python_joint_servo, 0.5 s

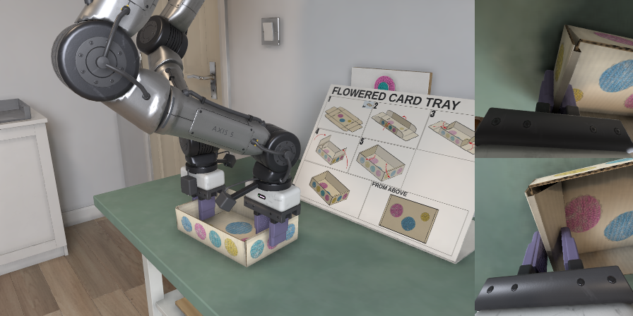R joints -36 21 -25 105 4 -65 -16, 89 -199 38, -4 4 -100, -73 68 5, 23. L joints -39 -5 -47 79 -37 -58 -74, -59 -59 18, 0 0 -100, 73 -68 0, 6. Torso joints 706. Base. Camera 85 -909 417, -7 95 -30, 100 7 -3
right.servo_j([-0.620, 0.359, -0.441, 1.834, 0.066, -1.141, -0.283])
right.gripper.move(0.023)
left.servo_j([-0.688, -0.092, -0.815, 1.376, -0.642, -1.019, -1.295])
left.gripper.move(0.006)
torso.move(0.706)
base.move(0.000, 0.000, 0.000)

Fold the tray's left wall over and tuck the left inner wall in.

right.servo_j([-0.614, 0.325, -0.451, 1.760, -0.028, -1.075, -0.254])
right.gripper.move(0.018)
left.servo_j([-0.688, -0.092, -0.816, 1.375, -0.647, -1.020, -1.294])
left.gripper.move(0.005)
